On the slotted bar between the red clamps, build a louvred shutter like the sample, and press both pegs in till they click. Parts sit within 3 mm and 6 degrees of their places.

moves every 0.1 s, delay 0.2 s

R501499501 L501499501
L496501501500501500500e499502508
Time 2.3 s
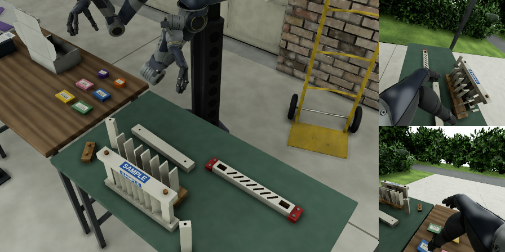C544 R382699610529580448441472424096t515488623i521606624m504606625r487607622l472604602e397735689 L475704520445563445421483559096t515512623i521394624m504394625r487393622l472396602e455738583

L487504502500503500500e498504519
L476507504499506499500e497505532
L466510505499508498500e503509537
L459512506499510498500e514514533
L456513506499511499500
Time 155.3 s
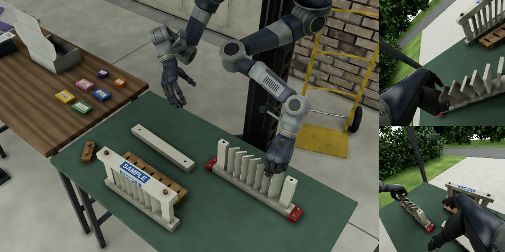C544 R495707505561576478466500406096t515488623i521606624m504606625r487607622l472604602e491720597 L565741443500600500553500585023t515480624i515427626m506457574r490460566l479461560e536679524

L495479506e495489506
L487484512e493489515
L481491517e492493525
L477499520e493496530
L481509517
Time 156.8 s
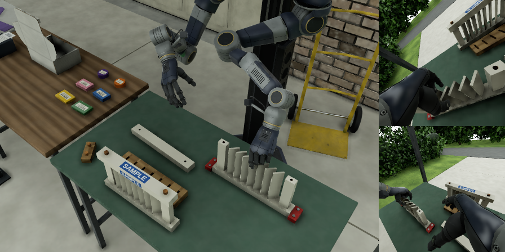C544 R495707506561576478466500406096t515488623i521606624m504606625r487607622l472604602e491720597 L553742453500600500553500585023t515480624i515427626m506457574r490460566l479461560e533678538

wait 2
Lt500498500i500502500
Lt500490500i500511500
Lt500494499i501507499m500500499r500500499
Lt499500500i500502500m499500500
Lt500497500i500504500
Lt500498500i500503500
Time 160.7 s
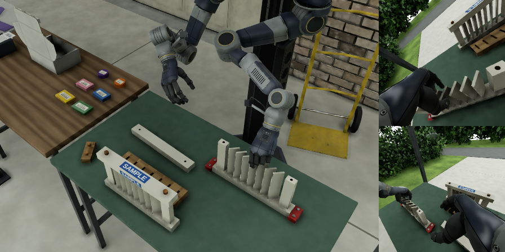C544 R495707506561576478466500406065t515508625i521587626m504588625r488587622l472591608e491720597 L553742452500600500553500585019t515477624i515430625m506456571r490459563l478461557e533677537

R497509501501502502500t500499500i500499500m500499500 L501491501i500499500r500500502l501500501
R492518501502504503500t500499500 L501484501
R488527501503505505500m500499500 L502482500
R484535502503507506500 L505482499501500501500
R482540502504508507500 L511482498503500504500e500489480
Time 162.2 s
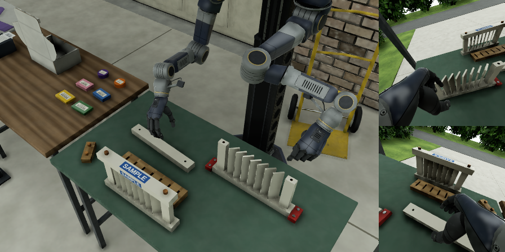C544 R472754506530593478439501421062t515508624i521585626m504586625r488586622l473588609e506727607 L583730450469592523553497584024t515480625i515427625m506456574r490459566l479461559e554671492

R494513502501503503500 L526525492505498510500
R497505502 L519518494503498507500e534508488
L512512496502498505500
L505505498
L501501501500500500500
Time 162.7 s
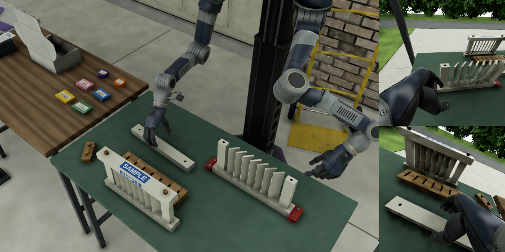C544 R466768506521596480432500427062t515508624i521585626m504586625r488586622l473588609e507728607 L601745445446578532551499586024t515480625i515427625m506456574r490459566l479461559e580680479

hold
R500500501
hold
hold
hold
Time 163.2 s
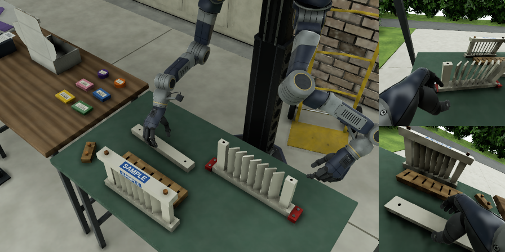C544 R466768506521596480432500427062t515508624i521585626m504586625r488586622l473588609e507728606 L602747445445577532550500587024t515480625i515427625m506456574r490459566l479461559e583681478

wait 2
Le497514507
L501499501e496528514
Le497533518
Le500532519
Le503531519
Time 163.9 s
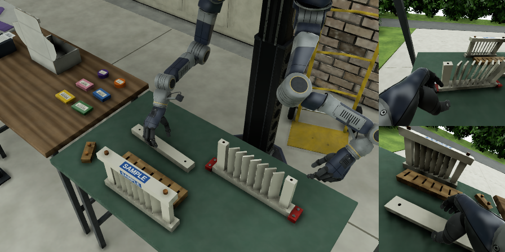C544 R466768506521596480432500427062t515508624i521585626m504586625r488586622l473588609e507727606 L602747445445577532550500587024t515480625i515427625m506456574r490459566l479461559e582686481

Le505530520
Le508528520
Le510526520
Le512524520
Le514522519
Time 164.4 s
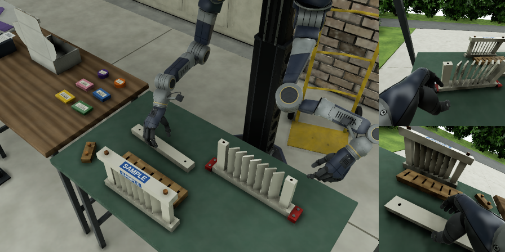C544 R466768506521596480432500427062t515508624i521585626m504586625r488586622l473588609e507727606 L602747445445577532550499586024t515480625i515427625m506456574r490459566l479461559e584703491

Le516521519
Le517519519
Le518516518
Le519514517
Le520513516
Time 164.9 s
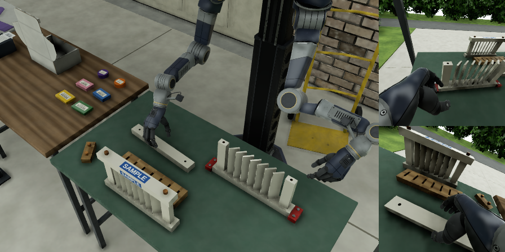C544 R466768506521596480432500427062t515508624i521585626m504586625r488586622l473588609e507727606 L602747445445577533550499586024t515480625i515427625m506456574r490459566l479461559e592715502

Le519511515
L500499501
hold
hold
hold
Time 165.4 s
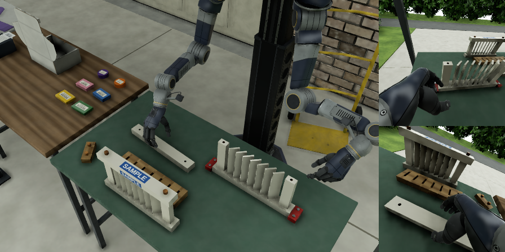C544 R466768506521596480432500427062t515508624i521585626m504586625r488586622l473588609e507727606 L602747445445577533550499587024t515480625i515427625m506456574r490459566l479461559e601721509

hold
R500507501
R500516502
R500519502
R500518501500501500500
R500516501
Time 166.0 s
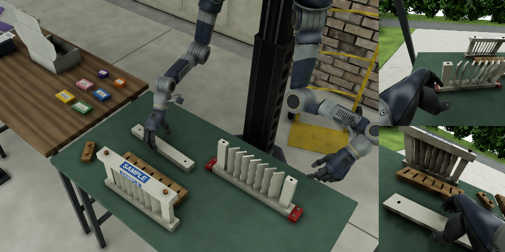C544 R466772506521596480432500426062t515508624i521585626m504586625r488586622l473588609e507728606 L602747445445577532550500587024t515480625i515427625m506456574r490459566l479461559e600721509

R500513502
R500507501
hold
R500499501
hold
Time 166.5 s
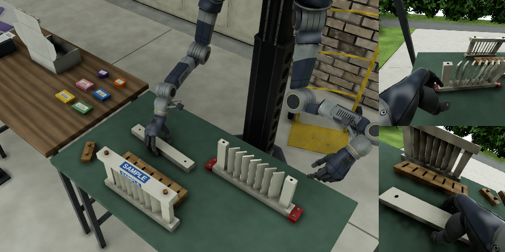C544 R466779506521596480432500427062t515508624i521585626m504586625r488586622l473588609e507728606 L602747445445577532550500587024t515480625i515427625m506456574r490459566l479461559e600721509

Rt500504500i500496500m500496500r500496500l500495500
Rt500512500i500488500m500488500r500488500l500488500
Rm500488500r500488500l500488500
Rt500503500i500499500m500499500r500495500l500496500
Rt501516497i500492499m500496499r500496500l500497500
Rt503531491i500485496m500493497r500496500l500497500
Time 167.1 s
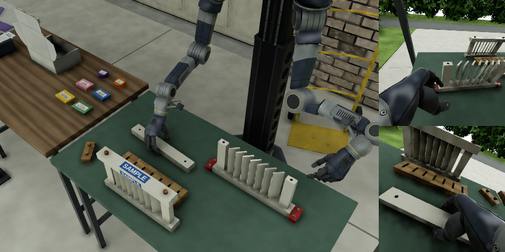C544 R466779506521596480432500427042t515517625i521575626m504575626r488575622l473576609e507728606 L602747445445577532550500587024t515480625i515427625m506456574r490459566l479461559e600721509

Rt504541485i499477494m500487496
Rt504537486m500489497r500493498
R500498501t503536487m500488498l500498500
R500493501t502532490i500481496m501490498
R500487501t500527492i500484497m501492498r501496499
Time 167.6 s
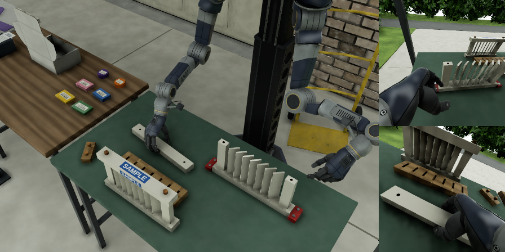C544 R466779506521596480432500427038t516522624i520575625m504575625r487574622l472574609e507728606 L602747445445577532550500587024t515480625i515427625m506456574r490459566l479461559e601721509

R500482501t499520495i501488498m501494499r501497500l500499500
R500480501t498514497i500491499m500496499r501498500
R500482501t498510498i500493499m500497499r500499500
R500486501t497507498i500495499m500498499
R500492501t498507499i500496499m500498500
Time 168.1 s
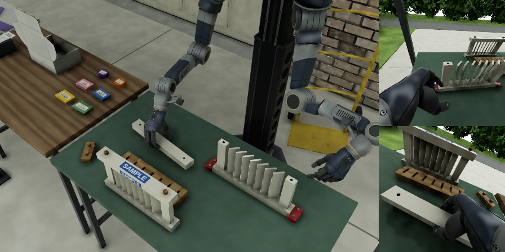C544 R466772506521596480432500427039t516521624i521575625m504574625r488574622l472573609e507728606 L602747445445577532550500587024t515480625i515427625m506456574r490459566l479461559e601721509

Rt499511498i500495499
Rt500518497i500492499m500496500r500498499
Rt501525494i500488498m500494499r500497499
Rt501524494
Rt500522495
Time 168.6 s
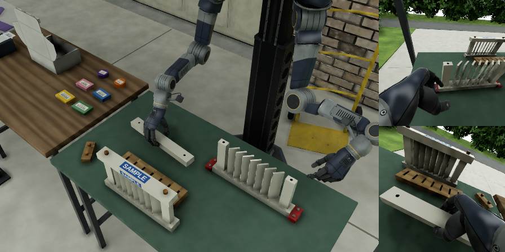C544 R466769506521596480432500427039t515520624i521574625m504574626r487574621l472573609e507728606 L602747445445577532550500587024t515480625i515427625m506456574r490459566l479461559e600721509

Rt500519495i500489498r501498500
Rt500517496i500490498
R501498501t500515497i500492499m501495499
R507492495t499514498m501496499r500498500
R514486488t499513498i500493499
R520480482500499500500
R525477479t500512498i500494499m500497499
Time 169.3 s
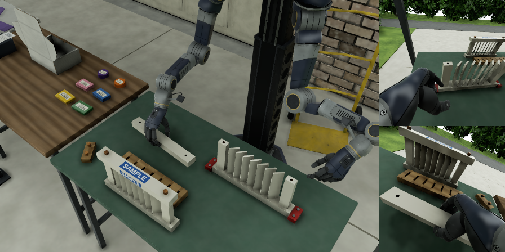C544 R468767504521596480432500427039t515519625i521574626m504574626r488574622l472573609e507728606 L602747445445577532550500587024t515480625i515427625m506456574r490459566l479461559e600721509

R529473476i500495499e487494484
R532471474t500511498
R534470474500499500500
R535470475
R536470476499499500500t500513497i500494499
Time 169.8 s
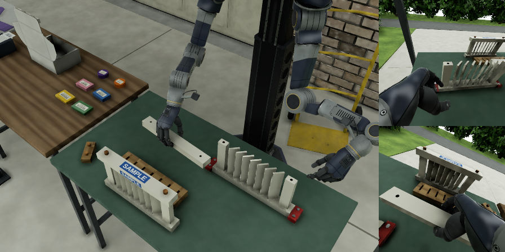C544 R483754491521596481432500426040t515519625i521574625m504574625r488574622l472573609e502725598 L602747445445577532550500587024t515480625i515427625m506456574r490459566l479461559e600721509

R536470477t500514497i500493499m500496499
R537471478500499499500t500515497
R538471480500498499500t500517497i500492499
R539471481m500495499
R540472482499499500500
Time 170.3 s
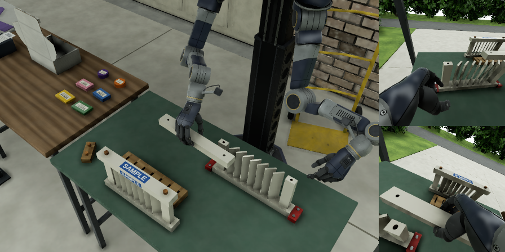C544 R503738478522596481434500425039t515519624i521574625m504574625r488574622l472573609e499719583 L602747445445577532550500587024t515480625i515427625m506456574r490459566l479461559e600721509

R541474483t500516497e506481469
R543477483500498500500t500514497m500496499
R545484481t500513498i500493499
R546491480t500512498i500494499
R545499479499499500500t500511498m500497499
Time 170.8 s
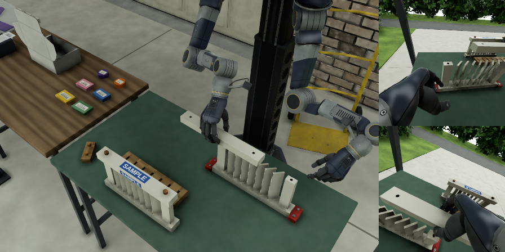C544 R526725467523596481436500423039t515520624i521574626m504574625r488574622l472573609e502710566 L602747445445577532550500587024t515480625i515427625m506456574r490459566l479461559e600721509

R543507479499498500500
R537514481i500495499
R530517484i500494499
R522516489499499500500t500513498
R514512493t500514497i500493499m500496499
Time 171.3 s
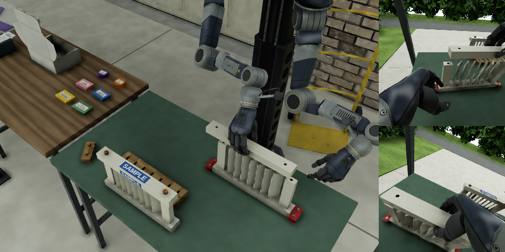C544 R549729456523596482437500422040t515519624i521574626m504574625r488574622l472573609e515701554 L602747445445577532550500587024t515480625i515427625m506456574r490459566l479461559e600721510

R506506497
hold
hold
Rt500515497
hold
